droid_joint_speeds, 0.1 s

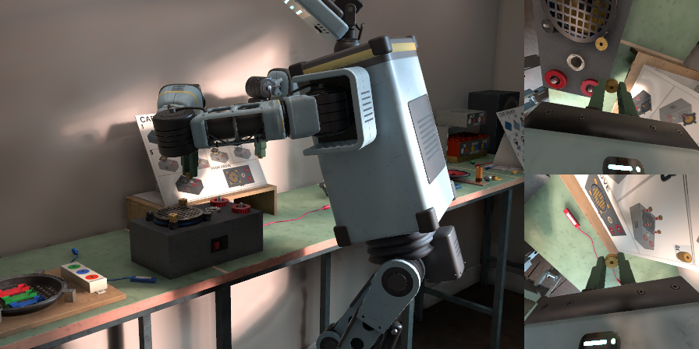R joints 108 52 -90 118 -89 90 -164, 419 -223 215, 0 0 -100, 77 -64 0, 22. L joints 98 28 -76 98 -97 100 140, 479 112 212, 0 0 -100, 94 -33 0, 22. Torso joints 474. Base. Camera -411 1555 576, 41 -89 -22, -91 -42 0

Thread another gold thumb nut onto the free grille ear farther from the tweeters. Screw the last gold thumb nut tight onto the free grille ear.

[-0.01, 0.01, 0.00, 0.00, 0.00, -0.01, -0.01, 1.00, 0.00, -0.02, 0.00, -0.02, 0.00, 0.00, 0.00, 1.00, 0.000, 0.029, 0.117, 0.23]
